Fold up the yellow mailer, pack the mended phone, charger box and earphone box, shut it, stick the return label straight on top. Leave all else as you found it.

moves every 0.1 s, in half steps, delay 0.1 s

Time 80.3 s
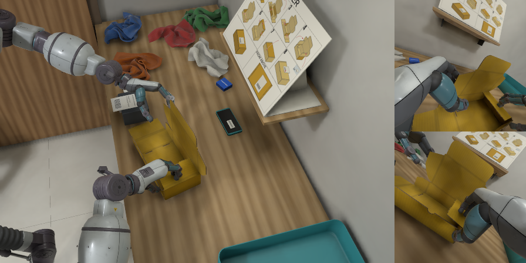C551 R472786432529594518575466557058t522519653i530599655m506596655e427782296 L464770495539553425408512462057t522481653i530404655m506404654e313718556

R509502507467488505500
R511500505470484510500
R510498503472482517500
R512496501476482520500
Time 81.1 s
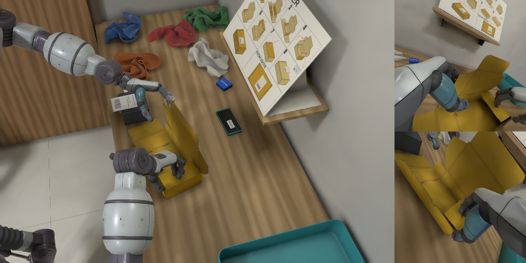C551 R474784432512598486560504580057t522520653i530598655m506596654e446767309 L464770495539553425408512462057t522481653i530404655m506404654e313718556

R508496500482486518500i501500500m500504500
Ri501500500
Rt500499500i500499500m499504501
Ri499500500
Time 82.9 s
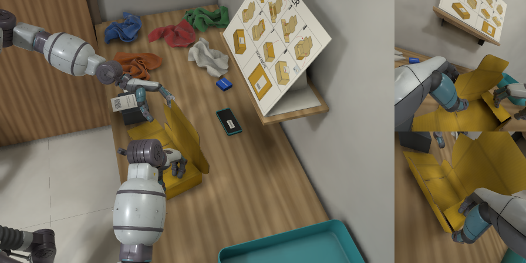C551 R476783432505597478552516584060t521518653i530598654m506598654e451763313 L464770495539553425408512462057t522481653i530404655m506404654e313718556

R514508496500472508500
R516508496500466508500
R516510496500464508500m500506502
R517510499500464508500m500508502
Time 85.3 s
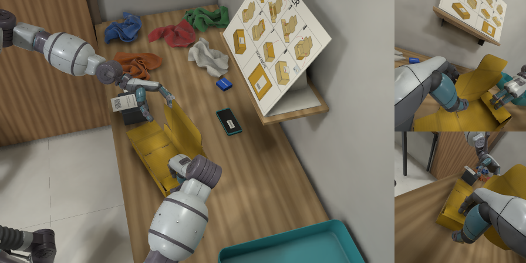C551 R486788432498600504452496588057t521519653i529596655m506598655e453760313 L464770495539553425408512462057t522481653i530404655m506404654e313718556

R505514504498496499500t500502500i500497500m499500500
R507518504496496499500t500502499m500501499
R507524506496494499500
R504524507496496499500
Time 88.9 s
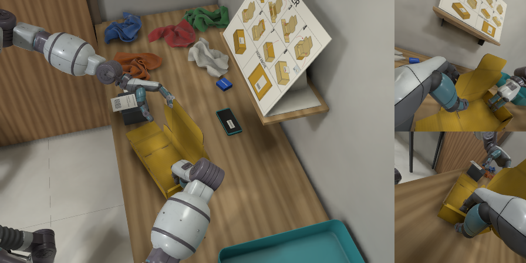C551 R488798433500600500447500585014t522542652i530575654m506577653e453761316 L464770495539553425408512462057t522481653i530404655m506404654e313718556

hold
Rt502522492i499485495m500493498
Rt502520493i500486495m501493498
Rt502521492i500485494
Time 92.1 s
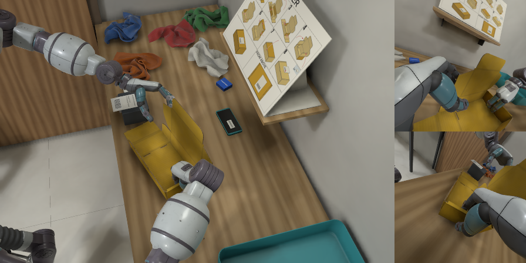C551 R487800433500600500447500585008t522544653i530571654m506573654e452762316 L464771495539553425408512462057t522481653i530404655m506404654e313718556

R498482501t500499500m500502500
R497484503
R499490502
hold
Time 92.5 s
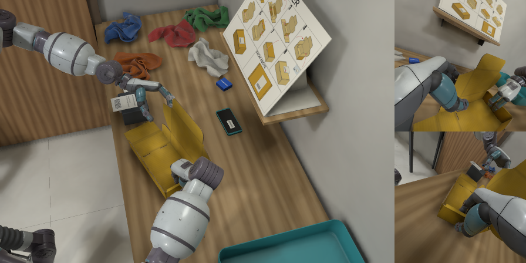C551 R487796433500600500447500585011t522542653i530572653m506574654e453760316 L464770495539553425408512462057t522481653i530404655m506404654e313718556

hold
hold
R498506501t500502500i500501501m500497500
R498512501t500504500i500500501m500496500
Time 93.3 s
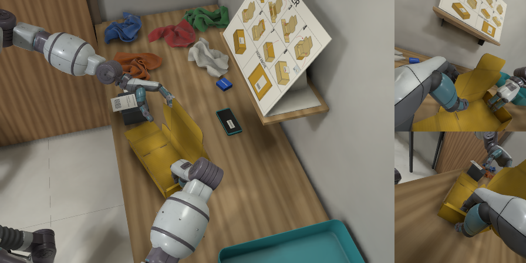C551 R487799434500600500447500585010t521541653i530571654m506572654e452761316 L464770495539553425408512462057t522481653i530404655m506404654e313718556

Rt500504499i500498499m500498499
R503500497t502517495i500491496m500494498
R501498496t503529489i499484493m501490496
R501496498t504530488i499481492m501491496
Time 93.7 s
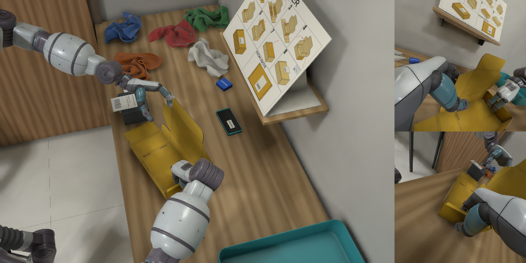C551 R487799433500600500447500585005t522544652i530569654m506571654e452761316 L464770495539553425408512462057t522481653i530404655m506404654e313718556

R500496500m501490496
R500496500t504529488i499481491
R500496500
R500496500m500490495
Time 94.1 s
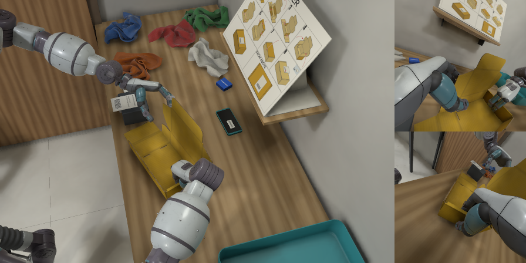C551 R487798433500600500447500585003t521545652i528569653m506570654e452761316 L464770495539553425408512462057t522481653i530404655m506404654e313718556

hold
R500498500
hold
hold
R500506500
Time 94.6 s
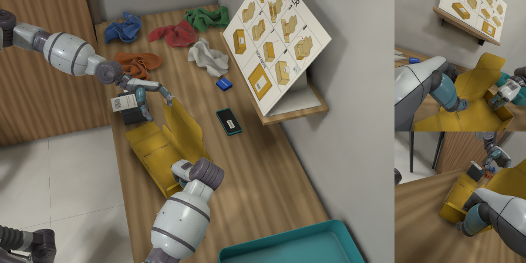C551 R487798433500600500447500585003t520545652i526568653m506570654e452761316 L464770495539553425408512462057t522481653i530404655m506404654e313718556

R500512500
R500516500
R500516500
R500518500
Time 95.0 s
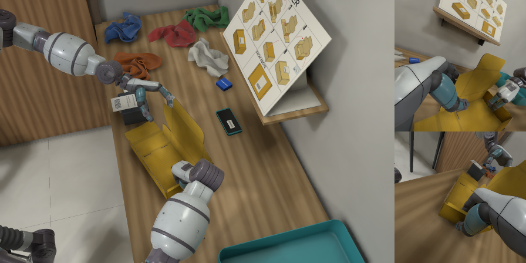C551 R488799433500600500447500585003t520545652i526568653m506570653e452762316 L464770495539553425408512462057t522481653i530404655m506404654e313718556

R500522500
R500522500
hold
R500522500
hold
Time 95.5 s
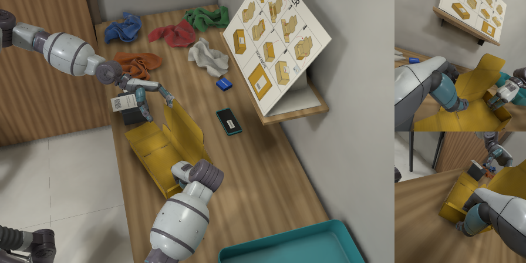C551 R487800433501600501447500585003t520545652i526568653m506569653e452762316 L464770495539553425408512462057t522481653i530404655m506404654e313718556

Rt505527489i503483494m501492497
Rt504522492i503487495m500494498
Rt503518494i502489496m500495498
Rt502515495i499491497m500496499
Rt502514496i499492497
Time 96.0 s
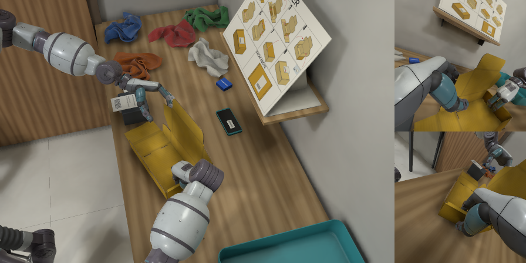C551 R488800433501600501447500585004t521545652i530568653m506570653e452762316 L464770495539553425408512462057t522481653i530404655m506404654e313718556

Rt502513496i500493498m500497499
Rt502512497i500493498
Rt502511497i500494498
Rt502512497
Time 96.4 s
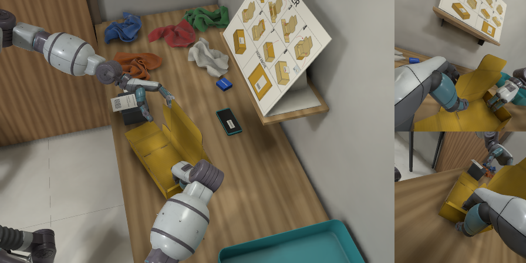C551 R488800433501600501447500585005t521544653i530568654m506570654e452762316 L464770495539553425408512462057t522481653i530404655m506404654e313718556

R498514499t503522492i500488495m501494497 L494498515505498504500
R498510499t505531487i499482492m501491496 L483492532510494507500
R499508498 L474486547514490508500
R499502498t505531487i499482492m500491496 L468486555518488511500
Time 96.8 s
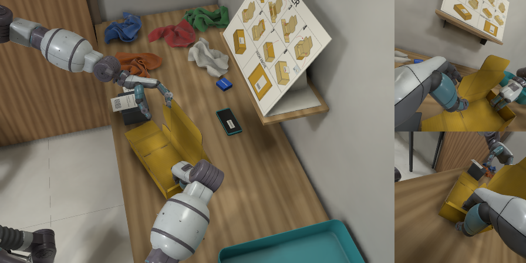C551 R488800433500600500447500585003t520545652i529568653m506569653e452762316 L461769499539558428409511460057t522481653i530404655m506404654e311714557

R500498500 L463484566521486514500
R504496487500502500500i501481492 L477486543520492512500
R510496465500506500500 L505496497513502506500
R515500448500510500500e493492450 L527504462506508502500
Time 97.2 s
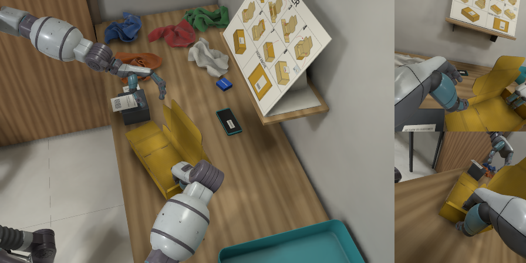C551 R488800431500600500448500585003t521545652i530568654m505570654e452762315 L456767510539570439411510455057t522481653i530404655m506404654e304703557

R518502445500512500500 L536508454504510501500
R518500445500512500500 L533506455504512501500
R515500446500510500500 L531506457504512501500
R513498446500510500500 L531506457504512501500
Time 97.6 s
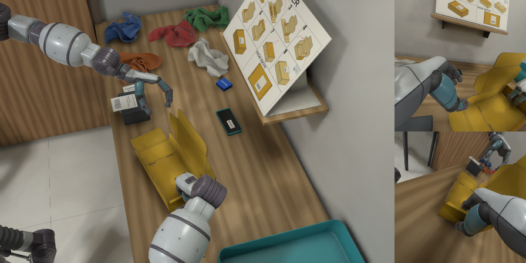C551 R491800419500600500455500589003t521545652i532568654m505570654e449761305 L462768501533572439408510462057t522481653i530404655m506404654e311712557

R513500446500510500500 L531506457504512501500
R516502444499510502500 L531506457504510501500
R516502444498510501500 L531506455502510501500
R515500446498510499500 L533506455502512501500
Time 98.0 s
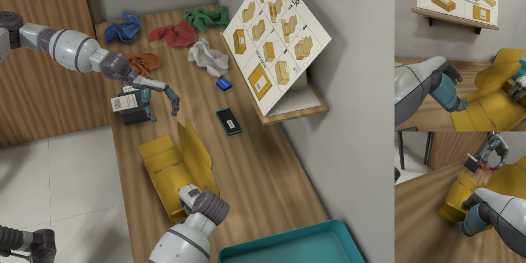C551 R494800408500600500462500592003t521545652i532568654m505570654e446760295 L469770492528574438405511470057t522481653i530404655m506404654e320721556

R515500446500510500500 L531506457504512501500
R515500446500510500500 L531506457504510499500
R515500446500512500500 L531506457504510499500
R515500446500512500500 L531506457504510501500
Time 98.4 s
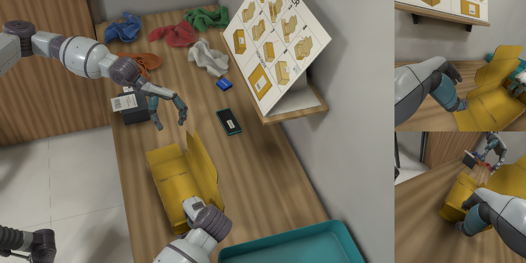C551 R498799397500600500469500595003t521545652i532568654m505570654e443759286 L475771482522575438403511478057t522481653i530404655m506404654e330729554

R515502446500510500500 L531504457504512501500
R512500458500506500500 L524504467
R505500481e496490484 L513502485
hold
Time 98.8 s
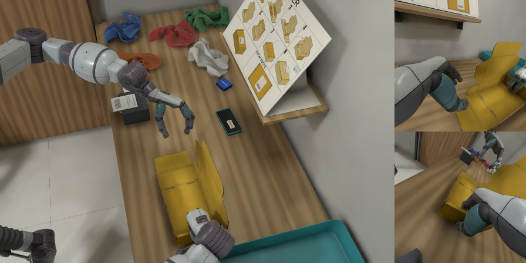C551 R501800387500600501475499597003t521545652i532568654m505570654e439757279 L481772474518577438402511485057t522481653i530404655m506404654e340735551

L498500501500500500500
Rt504529488
R500498500t502515495i498491497m501495498 Lt500496500i500504500m500504500
Rt500499500i500500501m500500501 Lt500492500i500507500m500507500
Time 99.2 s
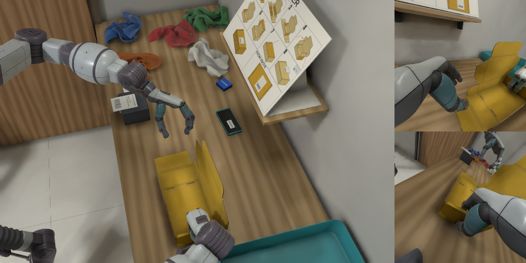C551 R500800387500600500475500597004t521545652i531568654m505570654e439756278 L480772475518577438402511485056t522481653i530404655m506404654e340735551

R500498500i500501500m500501500 Lt500490500m500510500
R500498500 Lt500496500i500505500m500505500
Rt500500499i500501499m500501499 Lt500497500i500505500m500504500
Ri501501500m500502500 Lt499501500i500501500m499500500
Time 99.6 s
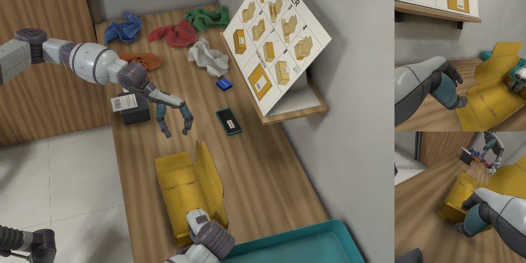C551 R500799387500600500475500597008t521542653i531569654m506571654e439756278 L480772475518577438402511485040t522472653i530412655m506413654e340735551

R500490500t500496500i501506500m500506500 Lt500494499i500503499m500503499
R500476500t501491500i500511500m500509500 Lt500499500i500501500m500501500
R500450500t501490501i498513500m500509500 Lt500499500
R500428500t500494501i498508501 Lt500493499i500505500m500502500
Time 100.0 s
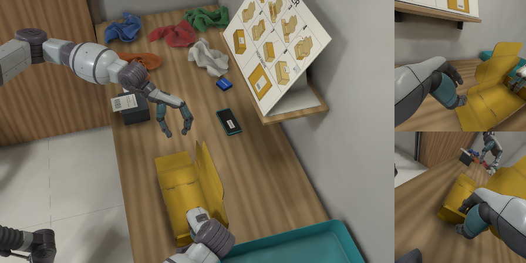C551 R500796387500600500475500597022t521536652i532578654m506579654e439755278 L480772474518577438402511485035t522470653i530415654m506415654e340735551

R500412500 Lt500499500i500501500m500500501
R500408500 Li500499500m500499500
R500432500t500501500 Lm500499500
R500468500
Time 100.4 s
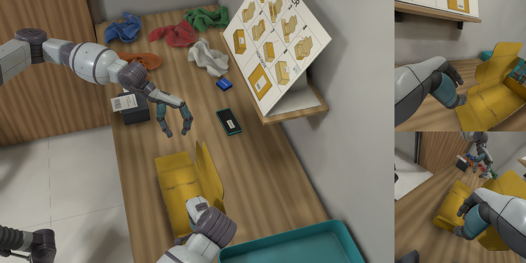C551 R500778387501600500475500597031t521532653i530583655m506583654e443750278 L480772475518577438402511485033t522468653i530416654m506415655e340735551

hold
hold
R499502502500504500500
R491500504498516501500
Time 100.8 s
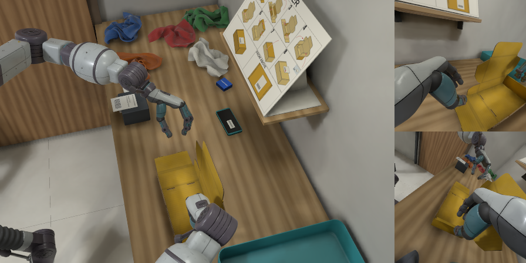C551 R500776387500600500475500597030t521533653i530583655m506583654e444748278 L480772474518577438402511485034t521469653i530415654m506415654e340735551

R484502506498530501500
R479502509498536501500e485496473
R479502509498538501500
R479500509498538501500
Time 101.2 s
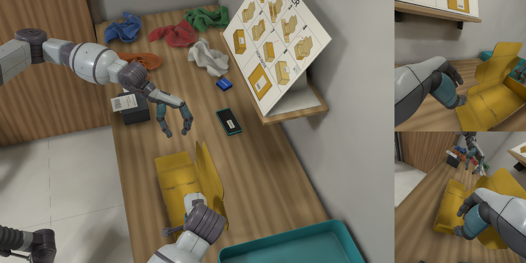C551 R497776389499600498496502600030t521533653i530583655m506583654e442748274 L480772474518577438402511485034t521469653i530415654m506415654e340735551

R479502509498538501500
R479502509497538503500
R481502509497538503500
R479502509496538501500
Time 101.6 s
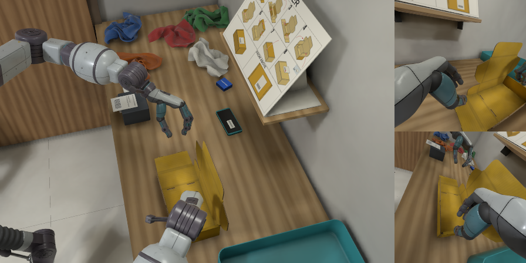C551 R493776390496600496524505597030t521533653i530583655m506583654e439748271 L480772475518577438402511485034t521469653i530415654m506415654e340736551

R479502509496538501500
R479502509498538501500
R481502509498536501500
R479504509496536501500
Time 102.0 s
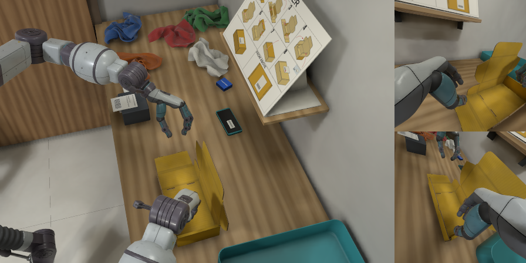C551 R488777392493600495549508587030t521533653i530583655m506583654e437750270 L480772475518577438402511485034t521469653i530415654m506415654e340736551

R479502509495538503500
R479502509495538503500
R481502509498538501500
R479502509498538501500
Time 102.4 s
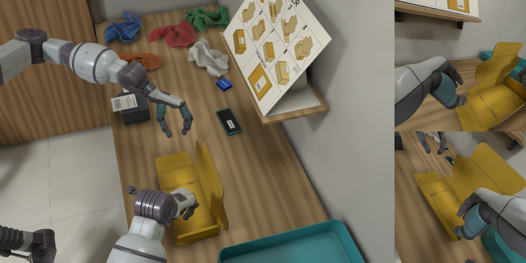C551 R484777394490599494571511570030t521533653i530583655m506583654e437752272 L480772475518577438402511485034t521469653i530415654m506415654e340736551

R479504507495538503500
R479504509495536503500e511512528
R481508509495536503500
R483518508496536501500
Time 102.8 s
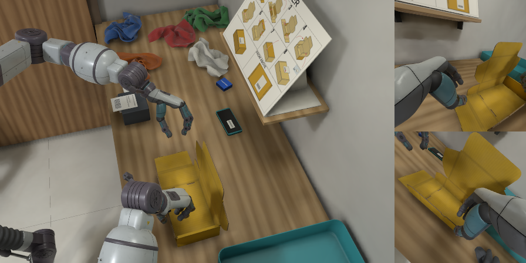C551 R479778395487599495587514547030t521533653i530583655m506583654e438756277 L480772475518577438402511485034t521469653i530415654m506415654e340736551

R483532508496532501500
R490544506496520501500
R497552503
R504554501
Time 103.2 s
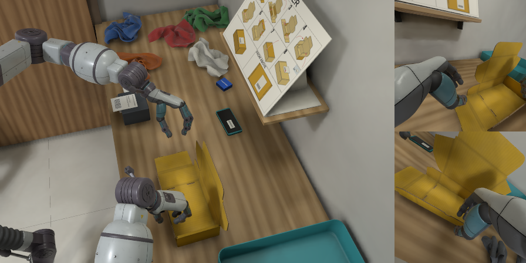C551 R477785397485599495594516529030t521533653i530583655m506583654e438761282 L480772475518577438402511485034t521469653i530415654m506415654e340735551

R504550499
R502532501
hold
hold
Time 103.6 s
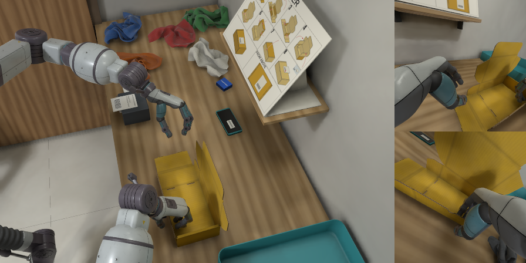C551 R477794397485599495594516530030t521533653i530583655m506583654e435765282 L480772474518577438402511485034t521469653i530415654m506415654e340735551

hold
Rt500504500i500495500m500497501
Rt500505500i500494500m500496501
Rt500505500i500494500m500495500
Rt500505500i500493500m500494500
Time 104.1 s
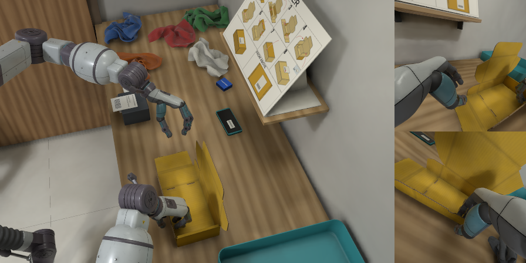C551 R477794397485599495594516530022t521537653i530578655m506580655e435765282 L480772475518577438402511485034t521469653i530415654m506415654e340735551

Rt500505500i500494500m500494500
Rt500505500i500493500m500495500
Rt500505500i500499500m500494500
Rt500505500m500494500
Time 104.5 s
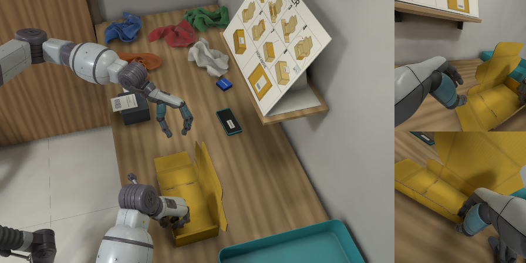C551 R477794397485599495594516530009t521542653i530571655m506573655e435765282 L480772475518577438402511485034t521469653i530415654m506415654e340735551

Rt500505500m500494500
Rt500505500m500494500
Rt500501499i500497499m500498499
Rt501513496i499489497m501495497
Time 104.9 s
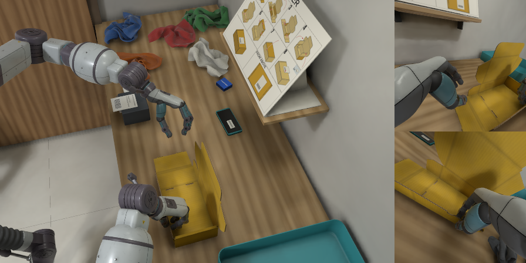C551 R477793397485599495594516530003t521546654i530573655m505568656e435765282 L480772475518577438402511485034t521469653i530415654m506415654e340735551

Rt503525489i499482493m501491494
Rt504532485i499480491m501488493
hold
Rt504531486m501488494
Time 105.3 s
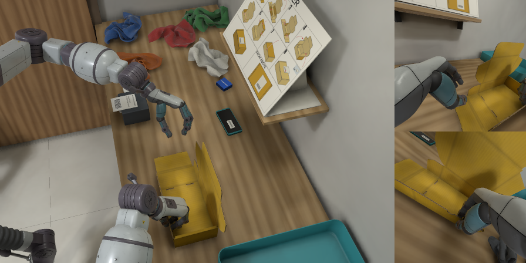C551 R477793397485599495594515530000t522549652i529567653m506567654e435765282 L480772475518577438402511485034t521469653i530415654m506415654e340735551

R501502498 L502504499
R501508498 L523528494496500499500
R500514500 L545556488490500497500
R498516499500504500500 L557574483488500497500
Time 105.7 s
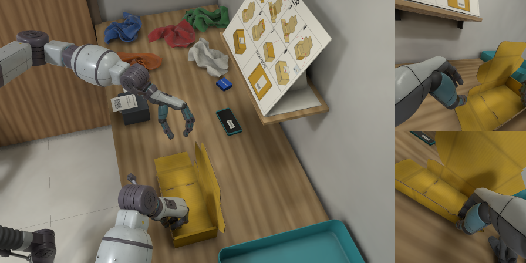C551 R477794397486599495594515530000t522549652i529567653m506567654e434765281 L483775474518575437402511485034t521469653i530415654m506415654e341737550

R492516498501508498500 L559574483489498495500
R492518498 L541548489
L516520496
hold
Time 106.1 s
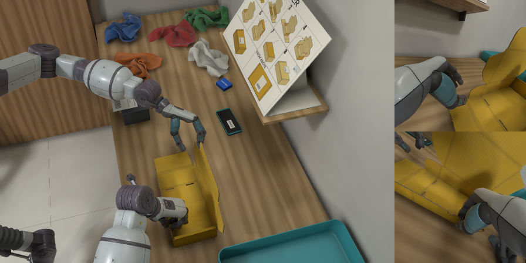C551 R477794397487599497595513527000t521549652i528566653m506567654e434766281 L493787470520571432402512484034t521469653i530415654m506415654e349748544

L500500500500500500500
L502500501
hold
hold
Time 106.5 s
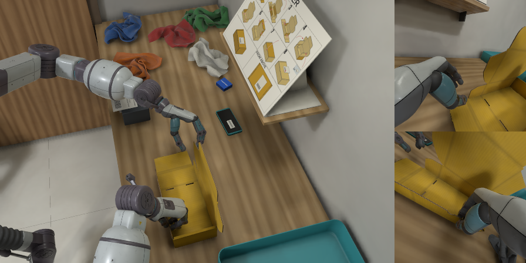C551 R477794397488599496595513527000t521549652i528566653m506567654e434766281 L493787470520571432402512484034t521469653i530415654m506415654e349748544

hold
R494518498 L513526477
R495520496 L521550454500502500500
L515548433
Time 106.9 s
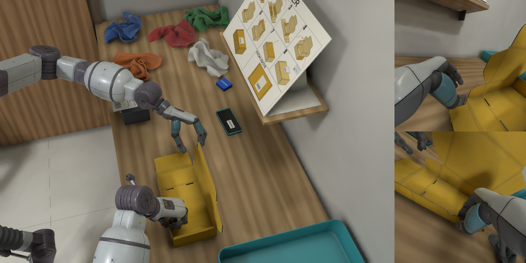C551 R476794396488599496595513527000t521549652i528566653m506567654e434766281 L494791467520571432402512484034t521469653i530415654m506415654e350749543

R497520497 L498524433
L470510446
L450504463
L447500466502500501500
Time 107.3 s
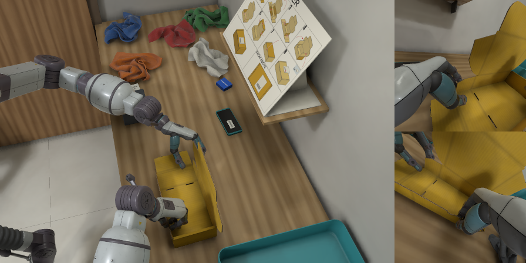C551 R477794396488599497595513527000t521549652i528566653m506567654e433766281 L491795456520571432402512485034t521469653i530414654m506415654e353757538

L455500454504500501500
L471502442508500502500i500502500e496524484
L485500435512498501500e511532474
L503498438513498499500
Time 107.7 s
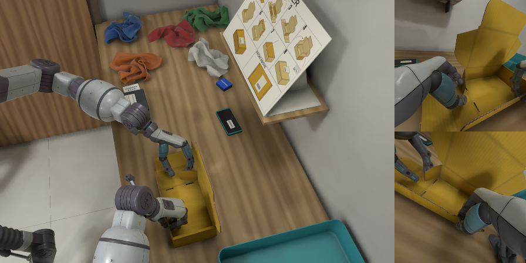C551 R476794396488599497595513527000t521549652i528566653m506567654e433766281 L483795446520574435402513484034t521469653i530414655m506415654e347761537

L516500444511496499500i500502500
L526500453509496498500
L528500460509496498500
L521500477507498498500i500499500
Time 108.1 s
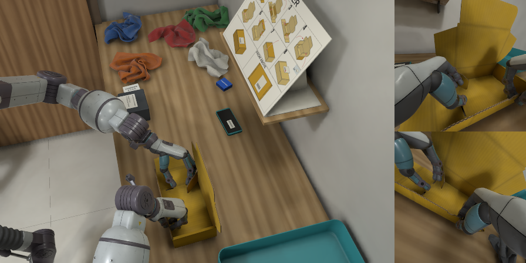C551 R477794396488599497595513527000t521549652i528566653m506567654e433766281 L486795435522578442403515483033t521469653i530417655m506415654e353769529

hold
Li500498500
hold
L501502504i500498500
L485502525495502503500i500498500
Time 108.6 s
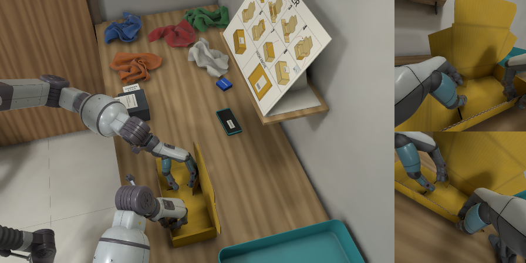C551 R477794396488599497596513527000t521549652i528566653m506567654e433766281 L487795433524579443403516482033t522469653i530416654m506415654e356772526

L466502548489506503500i500498500
L444498565485506502500
L431492568483506501500e420428569
L426488571485504502500
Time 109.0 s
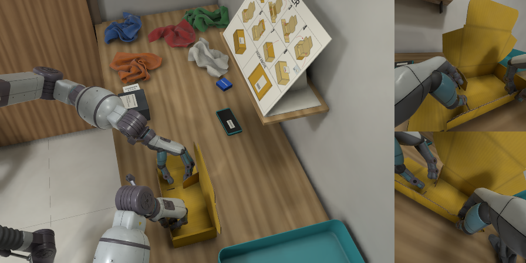C551 R477794396488599497596513527000t521549652i528566653m506567654e433766281 L480795441521576438402514484034t522469653i530414654m506415654e347765534

L430486572489500501500i500501500
L438488559493494510500
L445492541492488521500
L454494514490482528500
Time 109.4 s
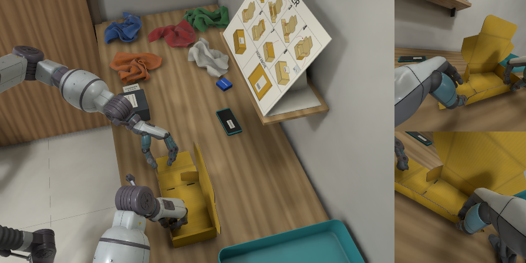C551 R477794396488599497596513527000t521549652i528566653m506567654e433766281 L465792455520571432402510482034t522469653i530415654m506415654e330750546

L460496493489478530500
L462498481491478533500
L462498481491478533500
L464498481491478531500
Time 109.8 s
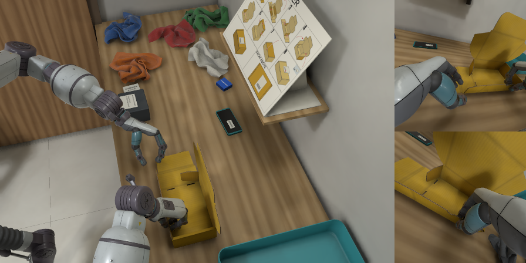C551 R477794396488599497596513527000t521549652i528566653m506567654e433766281 L456790456515569430406488468034t522469653i530415654m506415654e325748547

L467500476492480529500e507506498
L483508450495492517500e525528486
L505516431499504504500e539552472
L537518450504510495500e546548471
